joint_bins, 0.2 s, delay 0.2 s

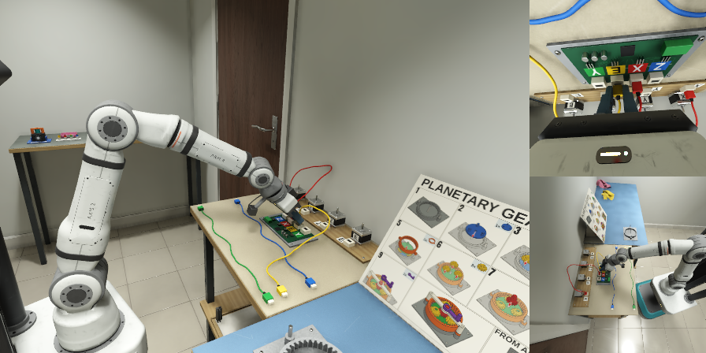R joints 25 12 106 13 23 -18, 617 -234 43, 61 -18 -77, 29 96 0, 17. Torso joints 205. Camera -80 -744 495, 68 64 -35, 70 -72 4

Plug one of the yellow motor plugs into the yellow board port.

128 129 128 129 127 127 0 128
